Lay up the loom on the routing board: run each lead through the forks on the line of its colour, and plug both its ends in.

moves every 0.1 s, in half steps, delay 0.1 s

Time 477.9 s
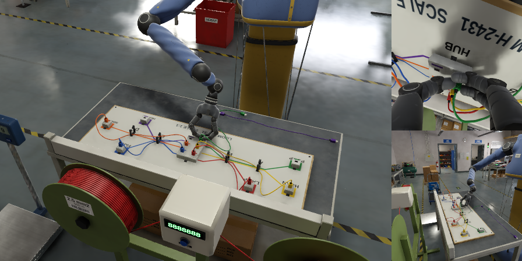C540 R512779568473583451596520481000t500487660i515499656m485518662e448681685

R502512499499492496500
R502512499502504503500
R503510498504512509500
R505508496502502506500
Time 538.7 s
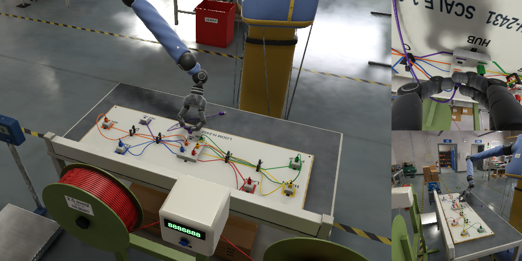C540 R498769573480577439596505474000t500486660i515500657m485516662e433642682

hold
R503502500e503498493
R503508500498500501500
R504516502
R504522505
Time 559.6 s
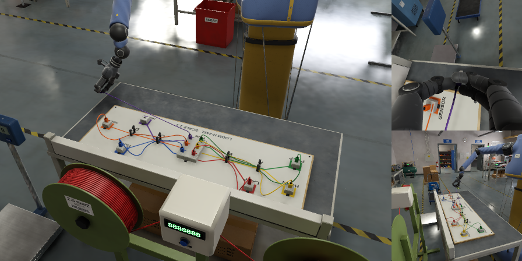C540 R377759645444582488526532591000t500487660i515500657m485515662e425613741

Rt500514491i500496497m500479486
Rt500516489i500495496m500477485
hold
Rt500517489i500495496
R506492501m500476485
R510486497
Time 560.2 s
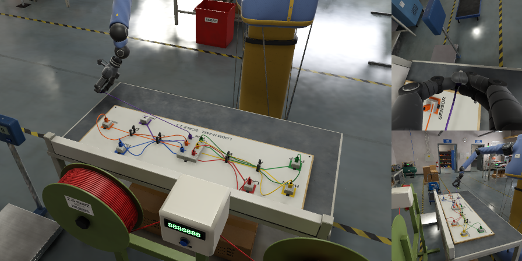C540 R377759645444582488526532591000t500487660i515499656m485515662e425613741

R517470490499498498500t500514491i500496497m500478486
R524454482498496497500t500511494i500499499m500480488
R530434473498492494500t500507496i500501501m500483490
R533418464499488488500t500509495m500482489
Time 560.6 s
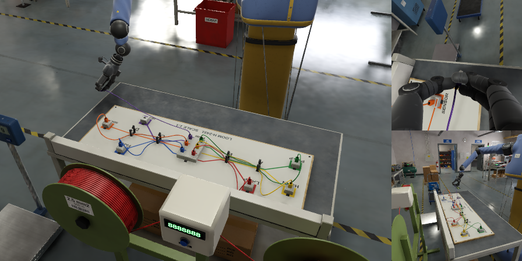C540 R380753643445582486525533591000t500487660i515499656m485515662e425611743

R533404457499486486500t500511494i500499499m500481488
R530396453500484483500t500512493i500497498m500480488e504492526
R528396447500480480500t500514491i500496497m500478486e502496513
R529388434501478477500t500516490i500495496m500477485e500500500
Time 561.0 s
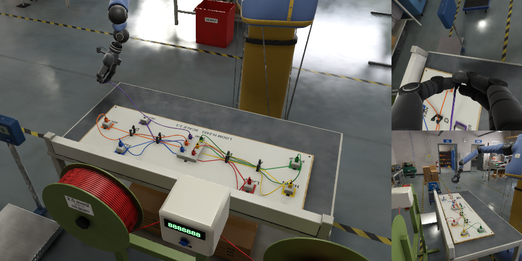C540 R386735635454587481519531593000t500487661i515500657m485515662e426607749

R528400430508478480500t500517489i500494496m500476484
R527420421513478483500
R523436412519478486500
R519450407526478491500
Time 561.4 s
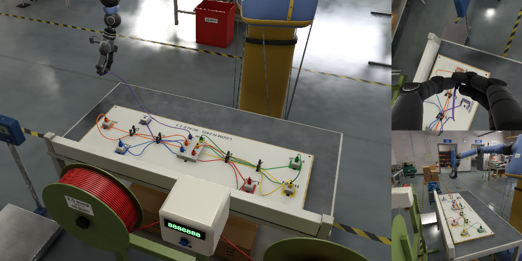C540 R392715619471593478507525597000t500487660i515499656m485515662e425609743

R518464423524482495500
R514478455516490498500
R510488483510496500500t500515491i500496497m500477485
R507490490508498501500t500513492i500497498m500478486e500500456
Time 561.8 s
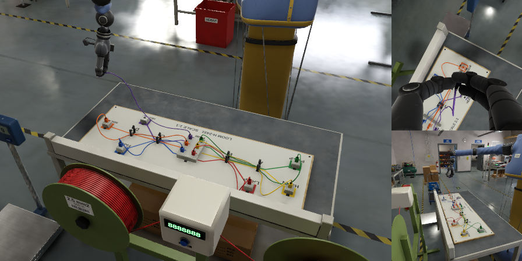C540 R395708604478597489495510599000t500487660i515499656m485515662e423615721

R506492488507498503500t500510495i500500499m500481488e501496457
R506492481506496501500t500507496i500502500m500483489e501494457
R507496483507496500500
R505496484507496500500e501482460
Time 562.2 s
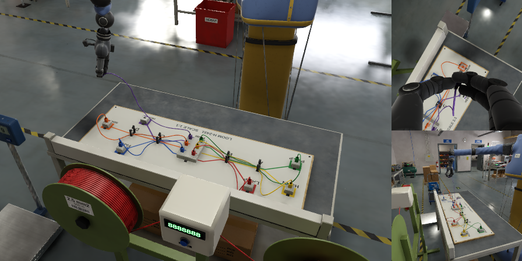C540 R396707601477597493493505600000t500487661i515500657m485515662e424614714

R507494485506496501500
R505488486507498503500
R506492488507498503500
R508492480508496501500
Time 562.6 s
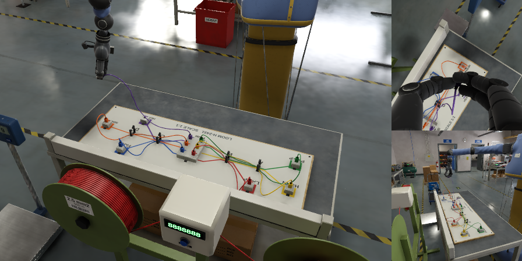C540 R397706597477597498490500600000t500487661i515501656m485515662e424610706

R510496466511494502500e515456425
R510494453511494502500t500509496i500499500m500482489e518456413
R509496459508496501500t500508496e517468428
R508500474t500510494i500498499m500481488e512486455
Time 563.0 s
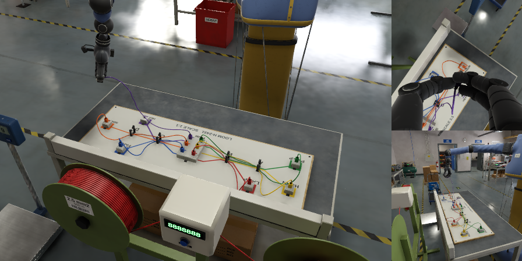C540 R398706590476597504487493599000t500487661i515501656m485515662e427603693

R505502489t500508496i500500501m500483489e507494475
R504500495e506492481
hold
Rm500483490
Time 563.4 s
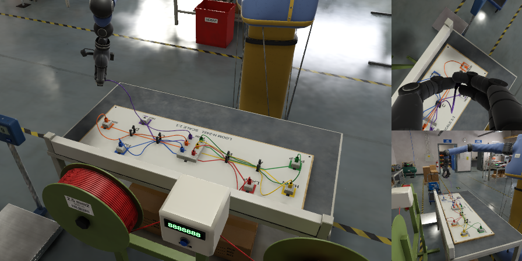C540 R398707586476597505486491599000t500486661i515501657m485515662e428599687

hold
hold
hold
hold
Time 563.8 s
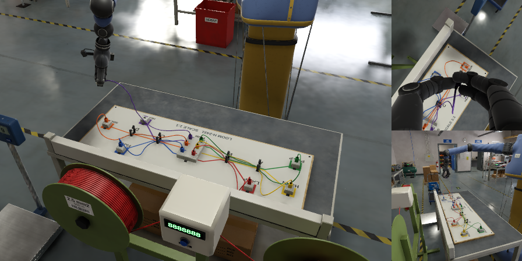C540 R398707586476597505486491599000t500486661i515501657m485515662e428599687

hold
hold
hold
R505494504
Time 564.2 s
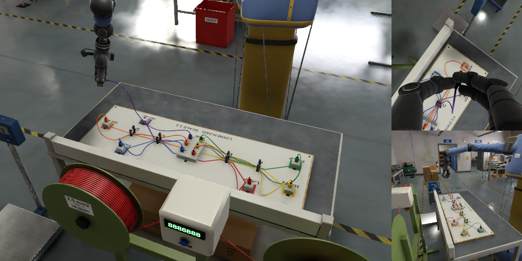C540 R398707586476597505486491599000t500486661i515501657m485515662e428599687

hold
hold
hold
R504500499
R506504498
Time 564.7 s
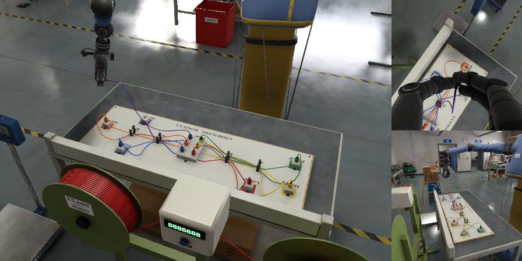C540 R398706586476597505486491599000t500486661i515501657m485515662e428599687

R509510499
R509516499
R509522496
R511524495
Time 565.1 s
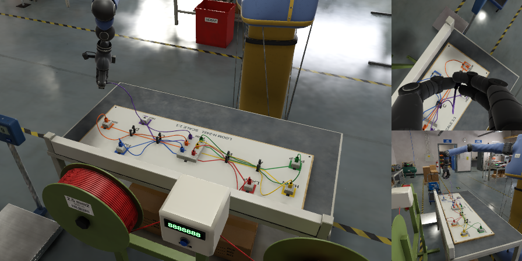C540 R400710585476597505486491599000t500486661i515501657m485515662e428600686

R511522495499500498500
R509518496
R509512499
R507506500
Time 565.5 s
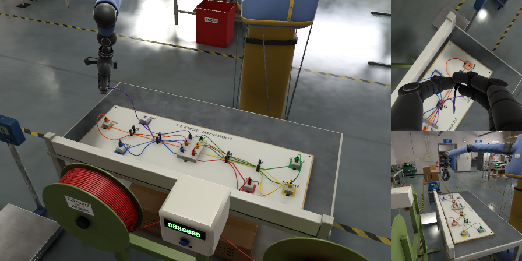C540 R401716583477597505486491599000t500486661i515501657m485515662e429602683

hold
hold
hold
hold
hold
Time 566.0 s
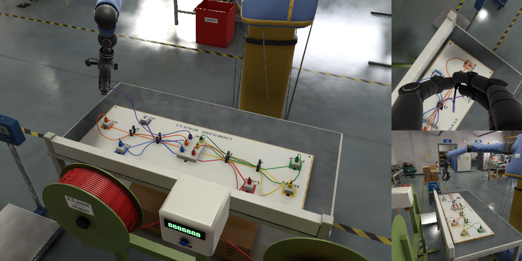C540 R401716583477597505486492599000t500486661i515501657m485515662e429602683

hold
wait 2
R505496506
R507496513
R509496519
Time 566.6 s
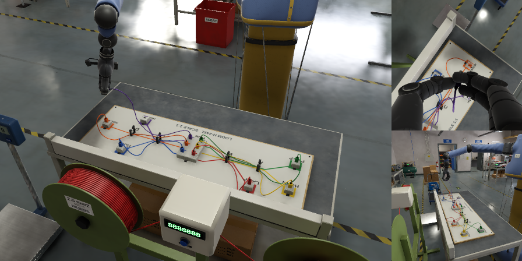C540 R402716584477597505486492599000t500486661i515501657m485515662e429602683

R511496522
R514498522
R511502519503500500500
R511506512
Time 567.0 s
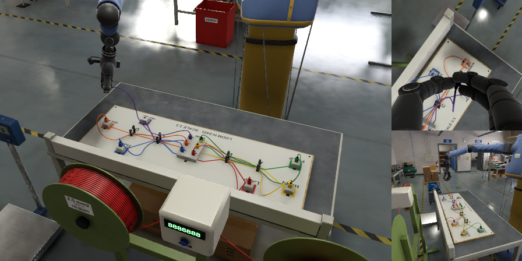C540 R403717588477597505486492599000t500486661i515501657m485515662e428603688

R512510506
R512512506
R511512509
R511512512
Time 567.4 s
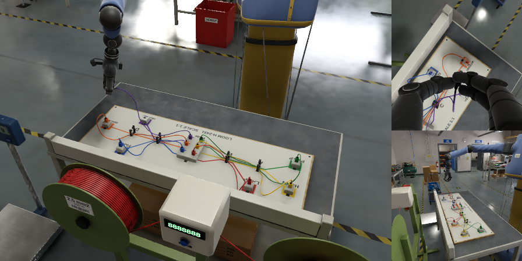C540 R405720589477597506486490599000t500486661i515501657m485515662e428604688

R512510513
R514512509
R515516507e503500493
R514518505e501506494
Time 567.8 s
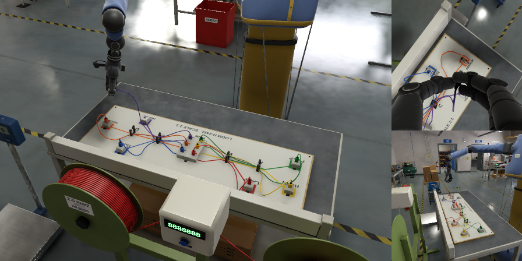C540 R407723591477597506486491599000t500486661i515501657m485515662e427605689

R514518505e500512497
R515522511e500508500
R518522514e500510500
R515516514
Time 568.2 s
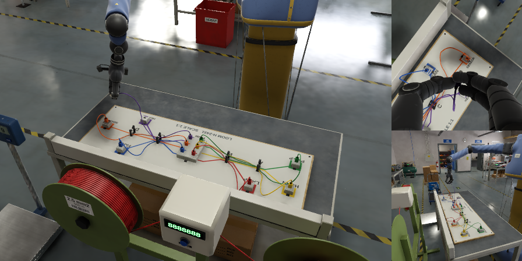C540 R410729592477597506486491599000t500486661i515501657m485515662e427606688

R511510509
R508504504
R504498502
hold
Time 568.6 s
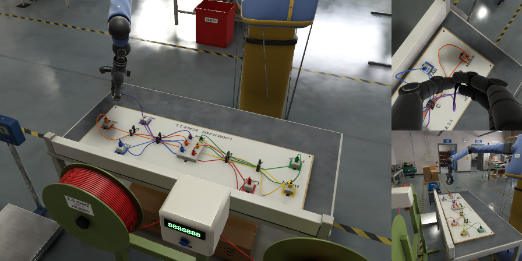C540 R412732594477597506486490599000t500486661i515501657m485515662e427607689

hold
hold
R511500515498502497500
R520504530496504491500
R530508555497506482500i500499499m500482489
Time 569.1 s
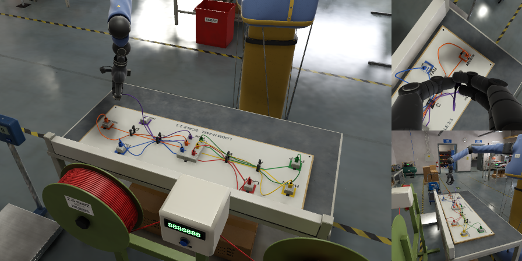C540 R413732596479598505487492599000t500486661i515501657m485515662e427607691

R541514574498508477500
R551520591496512471500
R559524598494514465500t500511495i500498499m500481488
R557530589493514460500t500512493i500497498m500480487
